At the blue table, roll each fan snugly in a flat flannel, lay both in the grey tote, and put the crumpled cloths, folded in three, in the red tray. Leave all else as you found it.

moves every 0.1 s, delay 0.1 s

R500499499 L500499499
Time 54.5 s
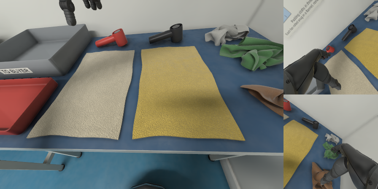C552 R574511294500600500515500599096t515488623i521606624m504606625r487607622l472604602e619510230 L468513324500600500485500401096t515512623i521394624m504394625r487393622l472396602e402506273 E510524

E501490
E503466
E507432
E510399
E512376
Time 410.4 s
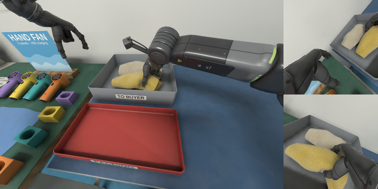C544 R501570351471596504516500599062t516508625i524585626m506585625r490542558l478540553e577529279 L428537360500600500455500411090t515506624i523400626m506401625r490460566l478461559e392524275 E508522

Rt499488499i500511499m500511499l500500502
Rt500495499i500504499m500504499r500500502
Rt500500499i500499500m499500500r500500502l500500502
Rt500506501m500497500r500500501l501500502
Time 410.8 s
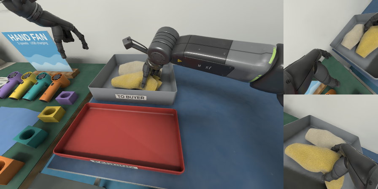C544 R501570351471596504516500599088t515495624i524598625m506598625r490540565l478539557e577529279 L428537360500600500455500411090t515506624i523400626m506401625r490460566l478461559e392524275 E508522

Rt500501500m500499500r500500501l500500502
Rr500500501l500500501
Rt500498500
hold
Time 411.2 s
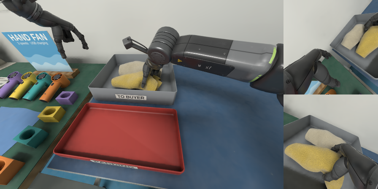C544 R501570351471596504516500599084t515497624i524596626m506596625r490540566l478539559e577529279 L428537360500600500455500411090t515506624i523400626m506401625r490460566l478461559e392524275 E508522

Rr499500501
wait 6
Rr501501501
hold
R501500499
Rr500500501
hold
R501499499
hold
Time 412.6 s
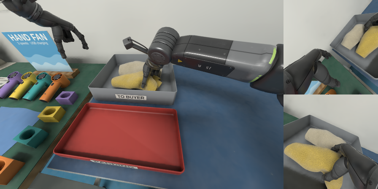C544 R501570351471596504516500599084t515497624i524596626m506596625r490540567l478539559e577529279 L428537360500600500455500411090t515506624i523400626m506401625r490460566l478461559e392524275 E508522

hold
R501491498500500499500
R503482498500500498500
R505470498500500497500
R508463498500500496500r500500499
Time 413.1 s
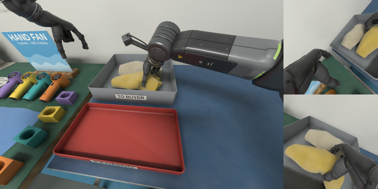C544 R502567351473596504516500599084t515497624i524596626m506596625r490540567l478539559e577528279 L428537360500600500455500411090t515506624i523400626m506401625r490460566l478461559e392524274 E508522

R512460496499500495500
R516462494499499494500
R520465490499498493500
R524466487499498492500
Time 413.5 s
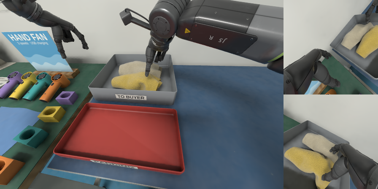C544 R506553350479598503515500599084t515497624i524596626m506596625r490540566l478539559e576521276 L428537360500600500455500411090t515506624i523400626m506401625r490460566l478461559e392524275 E508522

R528469485499498493500
R529473484499498493500
R530479484499499495500
R530483484500499495500
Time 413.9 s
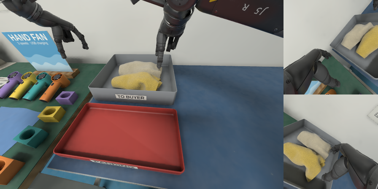C544 R517542344488599502512500599084t515497624i524596626m506596625r490540566l478539559e580514272 L428537360500600500455500411090t515506624i523400626m506401625r490460566l478461559e392524275 E508522

R531486483501500496500
R532488483501500496500
R533488482502500496500
R533489482502500496500
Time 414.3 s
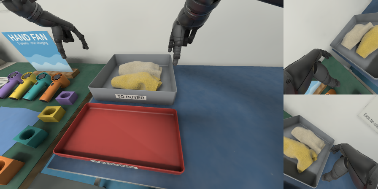C544 R529537338494600503512498599084t515497624i524596626m506596625r490540566l478539559e589512267 L428537360500600500455500411090t515506624i523400626m506401625r490460566l478461559e392524275 E508522

R535490481503500496500
R535491480503500497500
R537492479504500497500e530501476
R538493479505500497500
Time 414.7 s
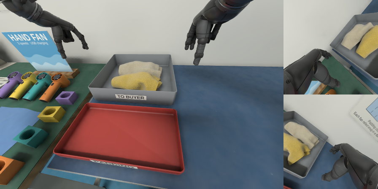C544 R542533332498600507512493599084t515497624i524596626m506596625r490540566l478539559e600511259 L428537360500600500455500411090t515506624i523400626m506401625r490460566l478461559e392524275 E508522

R539494478506500497500
R539496478506501498500
R533497481505501499500
R525498486503500499500
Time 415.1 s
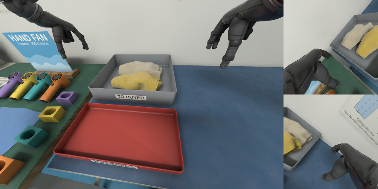C543 R557532324502599515512485598084t515497624i524596626m506596625r490540566l478539559e612514249 L428537361500600500455500411090t515506624i523400626m506401625r490460566l478461559e392524275 E508522

R513499492
R505499496501500500500
hold
R500499499500500500500
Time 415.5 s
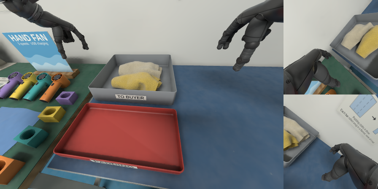C543 R562532322502598518512482598084t515497624i524596626m506596625r490540566l478539559e617516244 L428537361500600500455500411090t515506624i523400626m506401625r490460566l478461559e392524275 E508522

hold
hold
B500497500
B498489500
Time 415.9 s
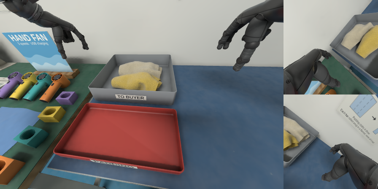C543 R562532322502598517512483598084t515497624i524596626m506596625r490540566l478539559e617516244 L428537361500600500455500411090t515506624i523400626m506401625r490460566l478461559e392524275 E508522

B497477500
B495464499
B493453499
B492445499
